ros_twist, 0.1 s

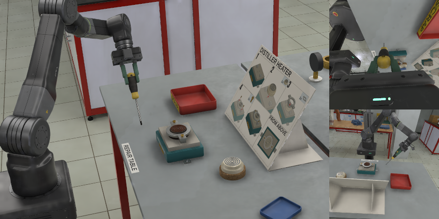R 467 362 160, 1 -58 -81, 100 3 0, 31. Base. Camera 161 -1527 1007, 19 87 -46, 96 -25 -7

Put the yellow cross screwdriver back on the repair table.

twist: {linear: {x: 0.003, y: 0.065, z: -0.054}, angular: {x: 0.11, y: -0.04, z: -0.08}}
gripper: {position: 0.000}
cmd_vel: {linear: {x: 0.000, y: 0.000}, angular: {z: 0.00}}
